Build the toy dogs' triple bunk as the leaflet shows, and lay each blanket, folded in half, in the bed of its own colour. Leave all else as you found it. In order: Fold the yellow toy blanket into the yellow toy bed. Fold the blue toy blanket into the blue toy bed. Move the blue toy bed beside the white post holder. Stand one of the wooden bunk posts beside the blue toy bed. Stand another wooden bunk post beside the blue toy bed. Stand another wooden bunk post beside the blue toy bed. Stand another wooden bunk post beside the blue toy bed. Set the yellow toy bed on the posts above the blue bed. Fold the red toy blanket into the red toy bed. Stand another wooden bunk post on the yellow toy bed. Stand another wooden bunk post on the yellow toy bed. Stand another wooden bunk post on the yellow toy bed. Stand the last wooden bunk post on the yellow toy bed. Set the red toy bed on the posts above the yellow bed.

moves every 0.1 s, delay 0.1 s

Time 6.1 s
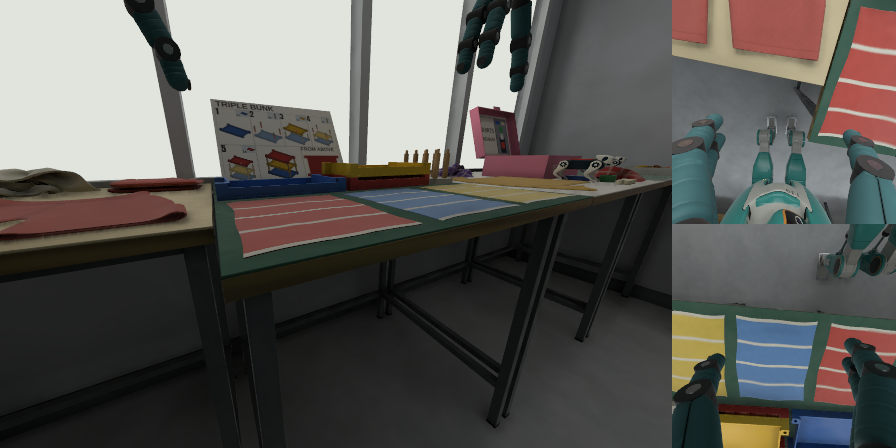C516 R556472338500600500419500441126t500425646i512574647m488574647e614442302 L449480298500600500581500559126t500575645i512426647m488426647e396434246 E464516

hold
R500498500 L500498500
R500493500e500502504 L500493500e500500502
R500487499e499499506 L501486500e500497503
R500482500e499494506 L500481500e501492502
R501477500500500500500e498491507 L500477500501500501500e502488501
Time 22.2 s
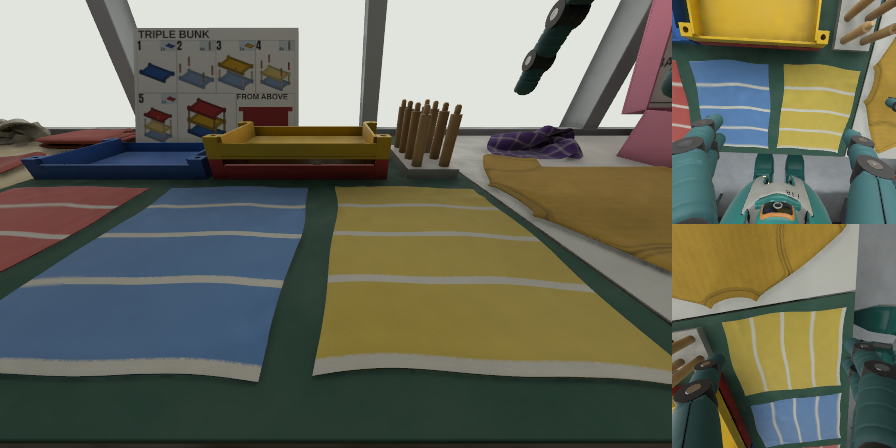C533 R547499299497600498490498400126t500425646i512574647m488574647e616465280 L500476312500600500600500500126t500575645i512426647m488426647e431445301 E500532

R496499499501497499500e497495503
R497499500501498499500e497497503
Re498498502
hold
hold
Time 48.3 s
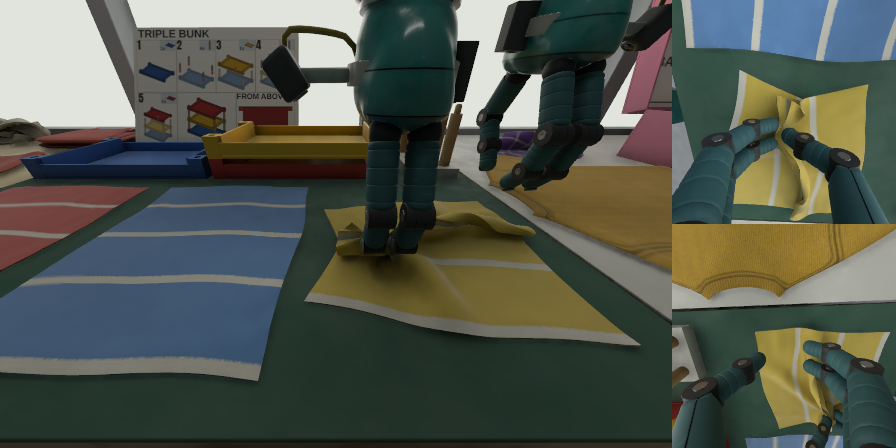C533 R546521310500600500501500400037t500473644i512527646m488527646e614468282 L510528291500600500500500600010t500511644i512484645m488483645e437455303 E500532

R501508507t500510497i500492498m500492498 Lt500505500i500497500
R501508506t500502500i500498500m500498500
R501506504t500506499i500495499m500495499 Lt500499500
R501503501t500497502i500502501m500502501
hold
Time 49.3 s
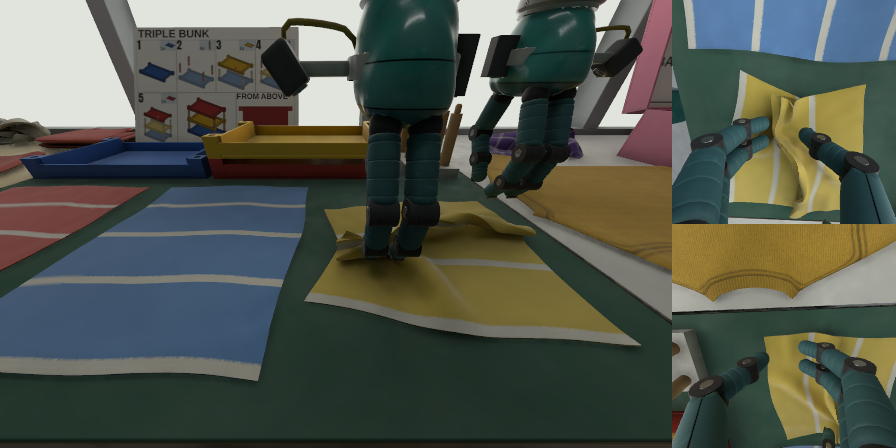C533 R546525313500600500501500400032t500475645i512524647m488524646e614470282 L510526291500600499500501600032t500525645i512476646m488476647e437454303 E500532

L499478503
L498486507
L496494516
L494500525
L494503531
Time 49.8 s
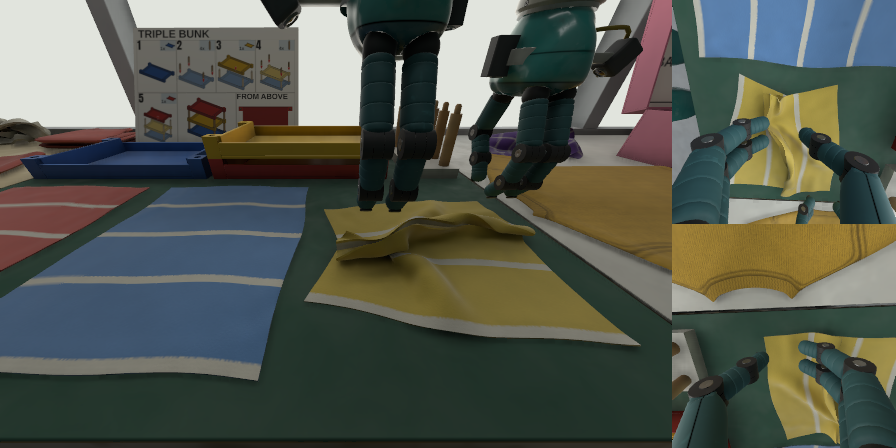C533 R546525313500600500501500400032t500475645i512524647m488524646e614470282 L508518297500600499500501600032t500525645i512476646m488476647e434450302 E500532

L494504532
L494506528
L495510522
L496515518e498505500
L497515512
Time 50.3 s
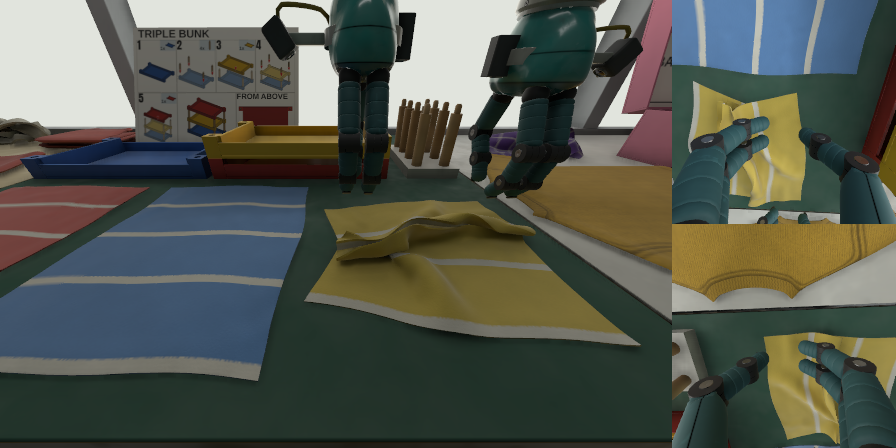C533 R546525313500600500501500400032t500475645i512524647m488524646e614470282 L505522311500600499500501600032t500525645i512476646m488476647e431453303 E500532

L499508505
hold
hold
R500500500
hold
R499500500 L500500499500499500500
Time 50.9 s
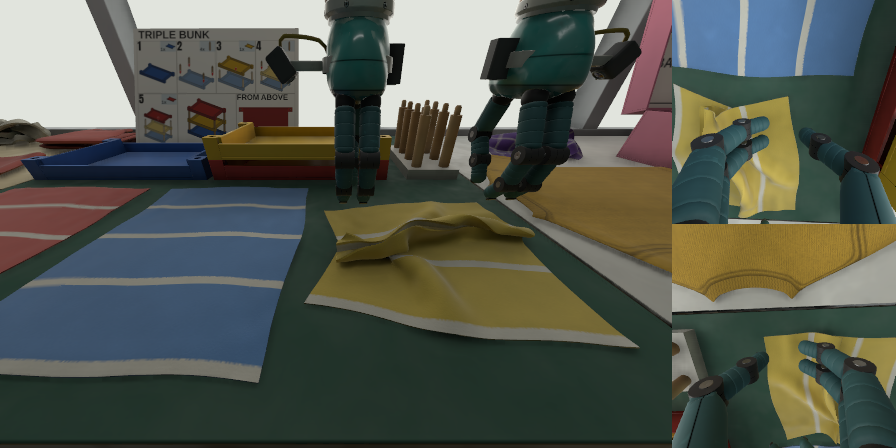C532 R548526314500600500500500400032t500475645i512524647m488524646e615471282 L506526315500600499500501600032t500525645i512476646m488476647e433455304 E500532

R497501499 L500500497500497500500
R496501499 L501501495500496500500
R495502500 L501502494500496500500
R495504500 L501503493500496500500
R496505499 L500504494500495500500
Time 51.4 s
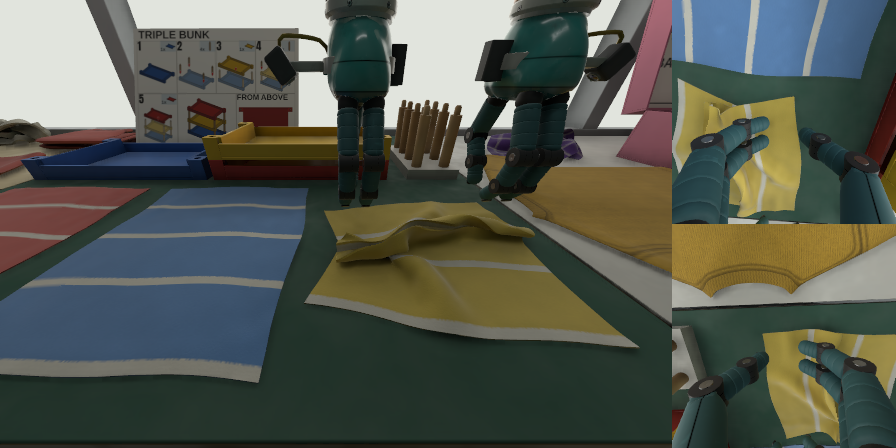C532 R546526314500600500500500400032t500475645i512524647m488524646e614471283 L506526313500600499495501600032t500525645i512476646m488476647e433455304 E500532

R496506499 L500505495500495500500
R497507500 L501506496500495500500
R498508500 L501507497500495500500
R498508500 L500508498500495500500
R499508500 L500508499500497500500
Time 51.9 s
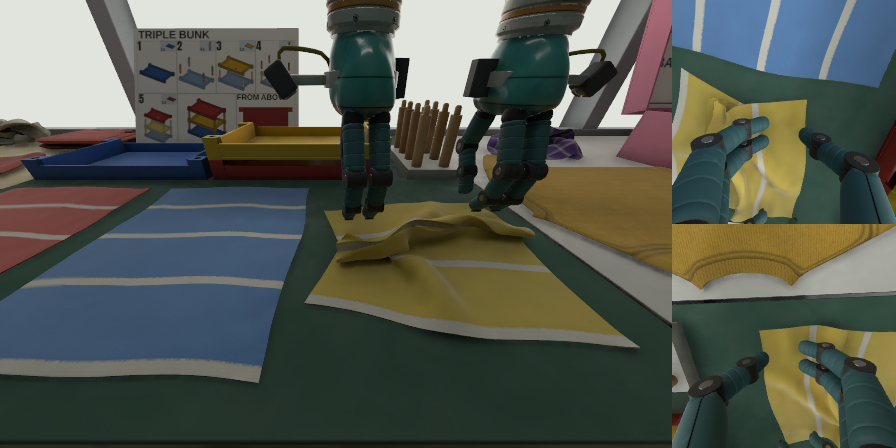C532 R544530314500600500500500400032t500475645i512524647m488524646e612474284 L506529310500600500486500599032t500525645i512476646m488476647e433456304 E500532

R500510500 L500509499
R500509500 L500508500
R500505500 L500504500
hold
hold
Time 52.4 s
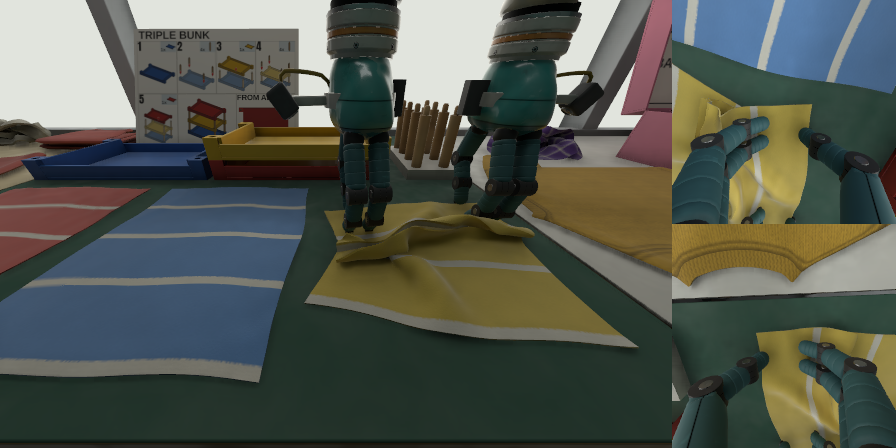C532 R544534314500600500500500400032t500475645i512524646m488524646e612476284 L506533310500600500483500599032t500525645i512476646m488476647e433458304 E500532

Rt500516500i500487500m500488500 Lm500501499
hold
Ri500487500m500487500
Ri500486498m500487498
Lm500499501
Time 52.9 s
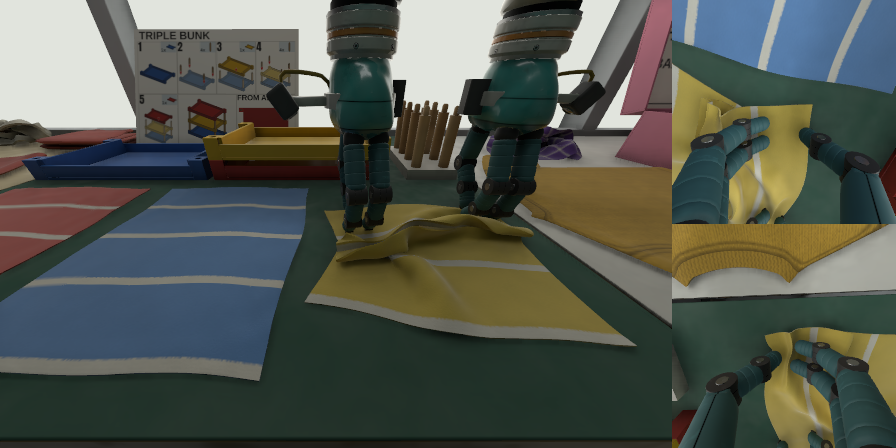C532 R540535313500600499499499400010t500490645i512520648m488513647e608477283 L503535311500600500484500599031t500525645i512476646m488477646e429460306 E500532

Li500500501
hold
hold
Li500499500
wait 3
R500503503
R500502503
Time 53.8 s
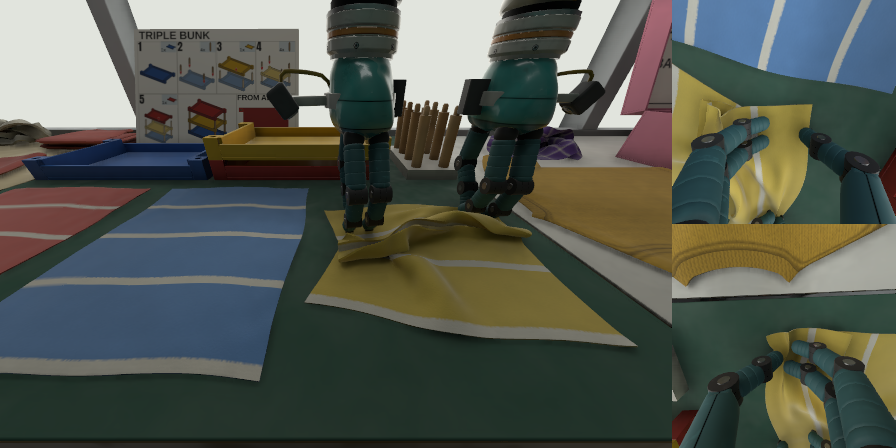C532 R544533313500600499500499400004t500491645i512517648m488506645e612476284 L506533310500600500483500599032t500525645i512476646m488476647e433458305 E500532

R501501502 L500501501
R501501501 Li500499501
Lt500501501
hold
hold
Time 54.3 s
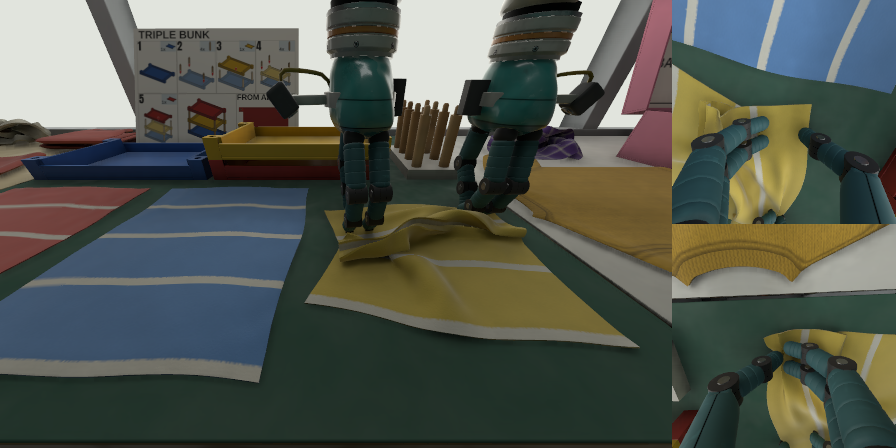C532 R544534314500600500500500400000t500491645i512508646m488506645e612476284 L506533310500600500483500599032t500525646i512476647m488476647e433458304 E500532

L500502500t500490500i500509500m500510500
Lt500481498i500516498m500516498
Li500517497m500516497
Li500517496m500514496
hold
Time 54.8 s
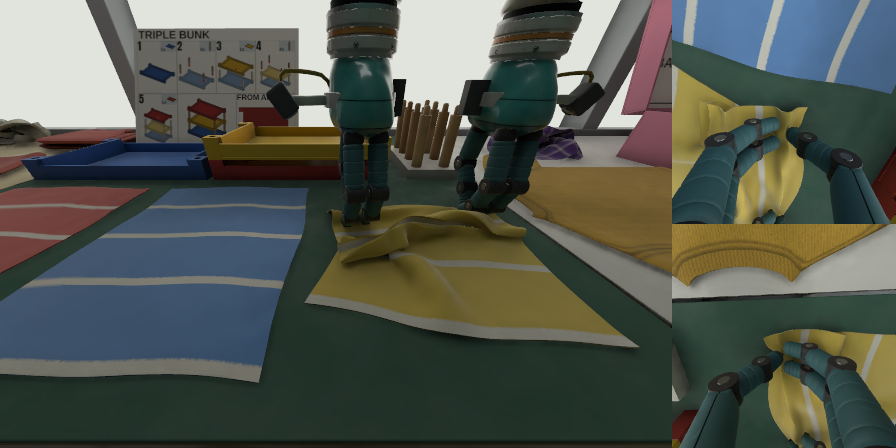C532 R544534314500600500500500400000t500491645i512508646m488506645e612476284 L506533310500600500483500599003t500509645i512489646m488490645e433458304 E500532

Lm500507498
hold
hold
hold
Rt500504499i500495497m500496498
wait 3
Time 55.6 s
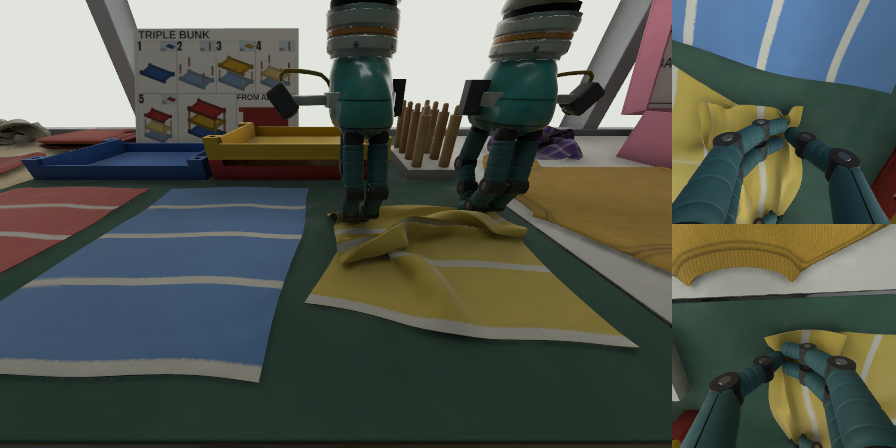C532 R544534314500600500500500400000t500492645i512505644m488505644e612476284 L506533310500600500483500599000t500509645i512496644m488493645e433458304 E500532

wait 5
R500496500 L500496500
R500491500 L499491500500502500500
R500487499 L499488500500503500500
R500486498 L499487501500503500500
R500486499 L499486501500503500500
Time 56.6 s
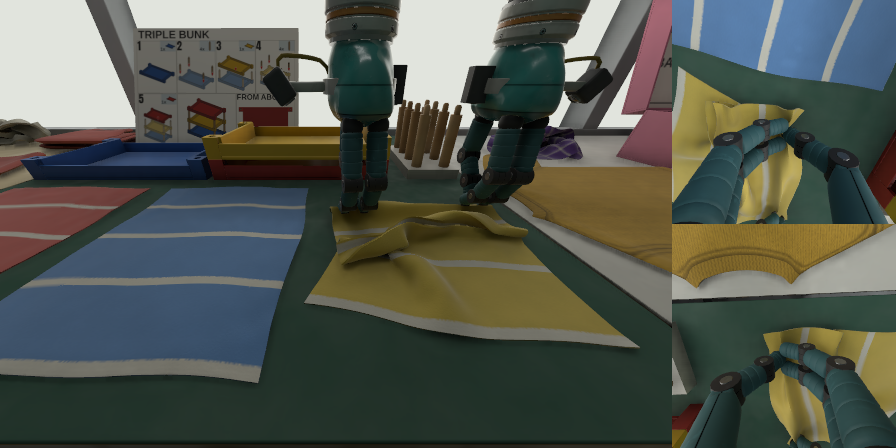C532 R544530313500600500500500400000t500493645i512504643m488504644e612474284 L506529310500600500485500599000t500508645i512497644m488495644e433457304 E500532

R500485499 L500485501500504500500
R500485499 L500484501500504500500
R500485499 L499484502500503500500
R501484498 L499485502499504500500
R501484498 L499486502499504500500
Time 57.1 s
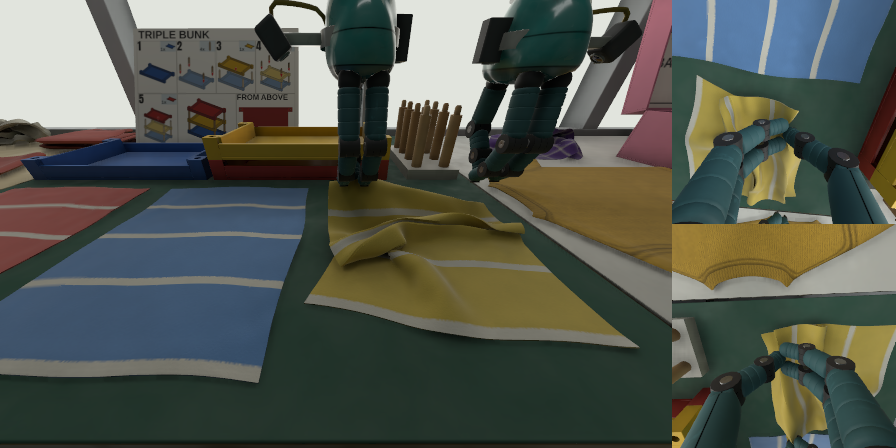C532 R544522313500600500500500400000t500493645i512504643m488504644e613470284 L506521311500600500492500600000t500508645i512497644m488495644e432452304 E500532

R501485498 L499486501500503500500
R500486498 L499487501500503500500
R500487498 L499488501500503500500
R501490498 L500490501500503500500
R501494499 L500494500
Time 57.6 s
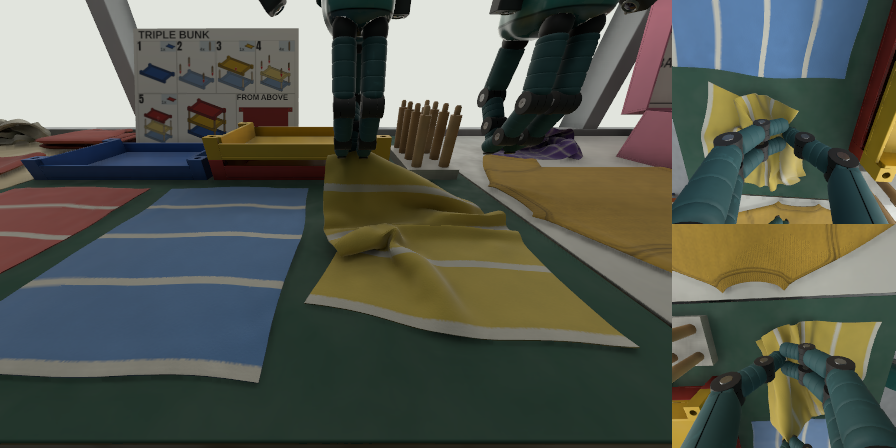C532 R544514312500600500500500400000t500493645i512504643m488504644e613466284 L505514311500600499498501600000t500508645i512497644m488495644e431449303 E500532

hold
hold
hold
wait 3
R500501501t500489501i500513504m500513503 L500504501
R500503501t500481501i500522504m500521503 L500507501
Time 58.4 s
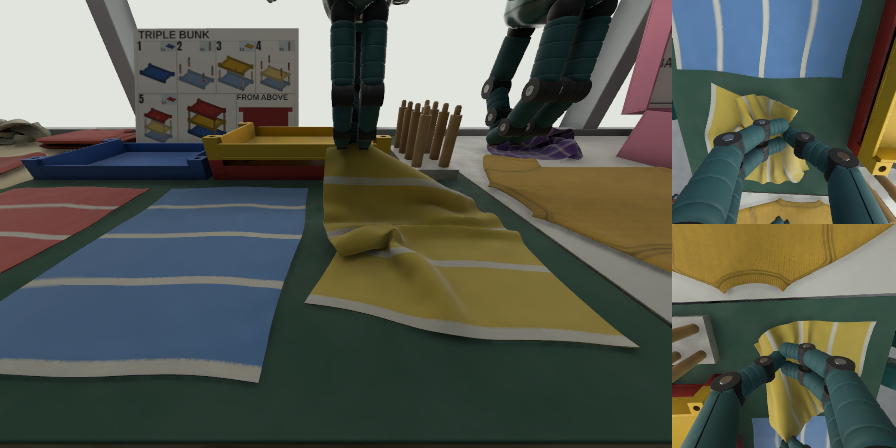C532 R545512311500600500500500400000t500493645i512504643m488504644e613465284 L505512311500600499500501600000t500508645i512497644m488495644e431448303 E500532

R499504501t500476500i500526502m500526502 L499508501
R499504501 L499508501
R500505502m500510500 L499509501
R500505502t500497500 L500510501
R499505501i500501500 L500511502
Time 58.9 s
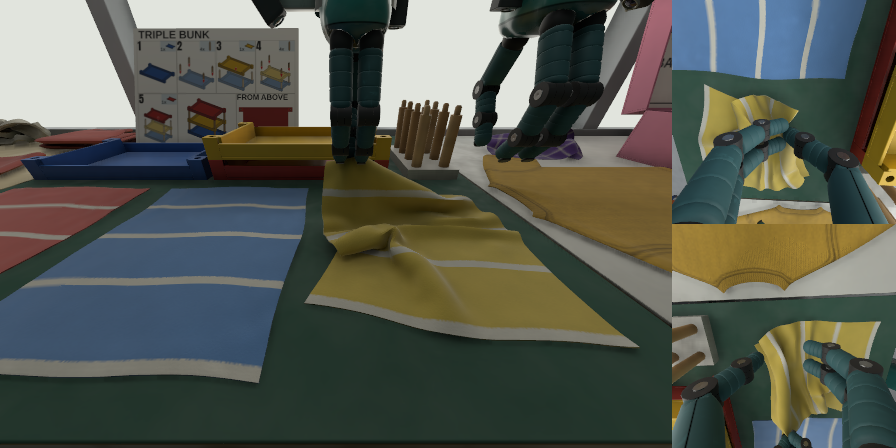C532 R544514312500600500500500400044t500469645i512530646m488530647e613466285 L505516312500600499500501600000t500508645i512497644m488495644e430450303 E500532

R499505501 L499511502
R499505501 L499510502
R499505502 L499510502
R500505502 L499511501
R500505501 L499511501
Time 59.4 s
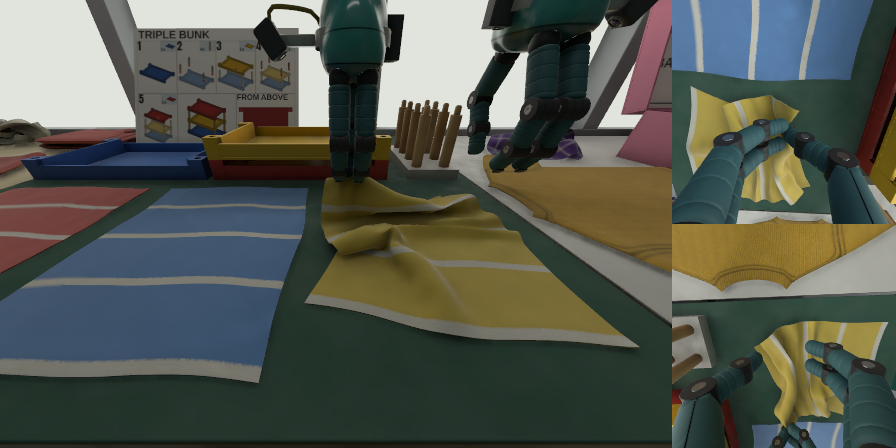C532 R544517313500600500500500400046t500468645i512531646m488531647e612468285 L504522313500600499500501600000t500508645i512497644m488495644e431454304 E500532

R499505501 L499510502
R499505502 L499510502
R500504502 L500510501
R500504501 L500509501e503502501
R500504501e501498500 L499508501
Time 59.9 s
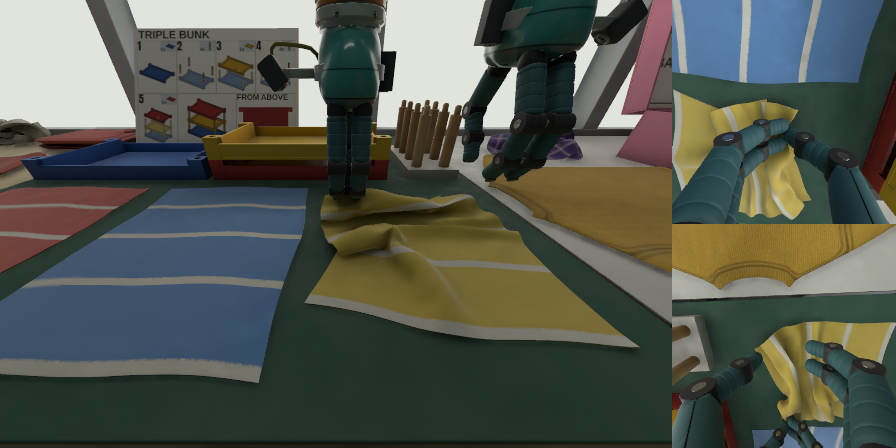C532 R544520314500600500500500400046t500468645i512531646m488531647e612469285 L504528314500600499500501600000t500508645i512497644m488495644e431457304 E500532

R500503501 L499506501
L500504500
hold
L500500500
hold
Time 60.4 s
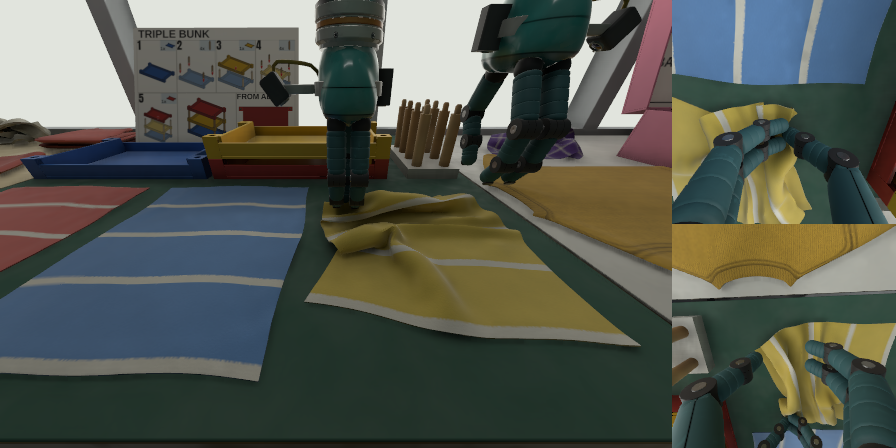C533 R543520313500600500501500400046t500468645i512531646m488531647e611468285 L503530313500600499499501600000t500508645i512497644m488495644e430457303 E500532

R499500500
R497501501499498500500
R495501502498495500500
R494501502497493499500
R493501502496492499500
R493503501495492499500
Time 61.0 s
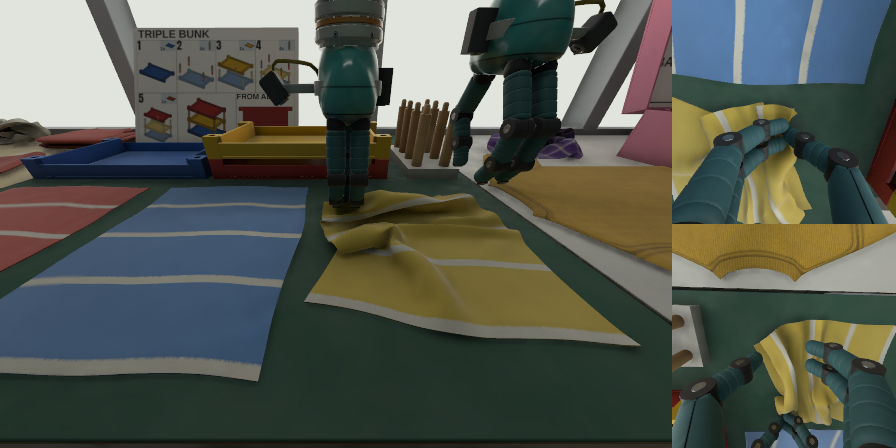C533 R540520314501600496509496400046t500468645i512531646m488531647e608469287 L503530313500600499499501600000t500508645i512497644m488495644e430457303 E500532

R493504501496492499500
R494504501496491500500
R495505501496491500500
R496506501496491499500
R496507500496491499500
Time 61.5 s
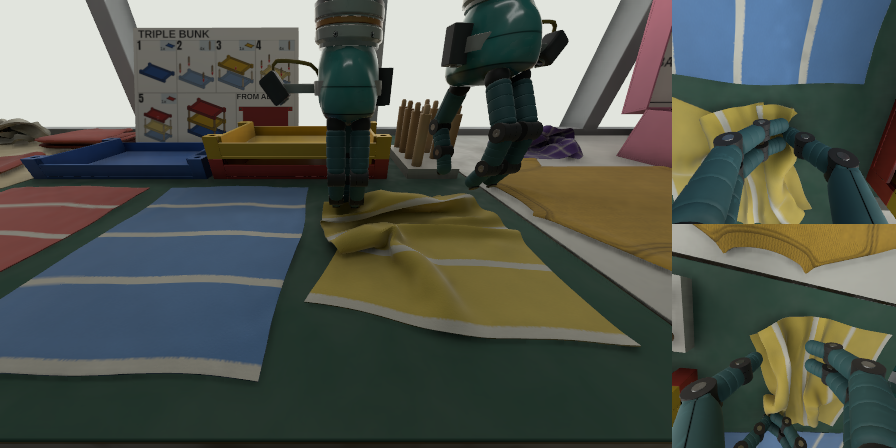C533 R537523314504599488525488404046t500468645i512531646m488531647e603471290 L503530313500600499499501600000t500508645i512497644m488495644e430457303 E500532

R497509500496493499500
R498512500497495500500
R499517499
R500520497
R500514498
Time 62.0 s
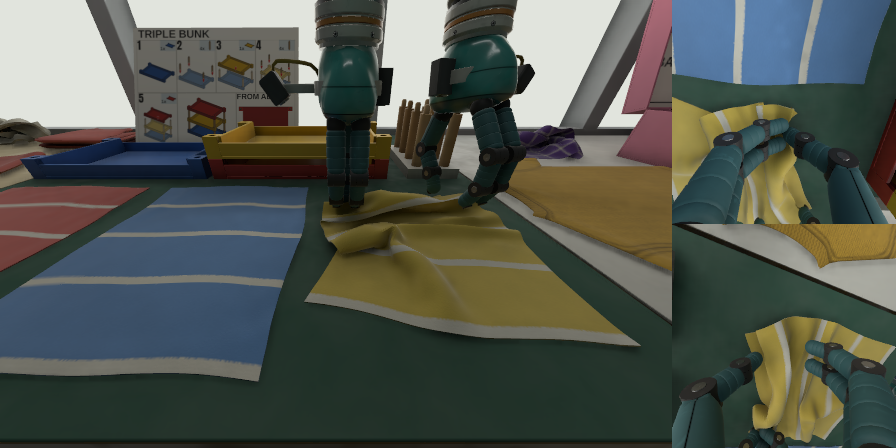C533 R536530314506598483534483408046t500468645i512531646m488531647e600474292 L503530313500600499499501600000t500508645i512497644m488495644e430457303 E500532

hold
hold
R501502501499501499500 L500500503
R502502503499503499500 L500500505
R504502505500504500500t500499501 L500500505
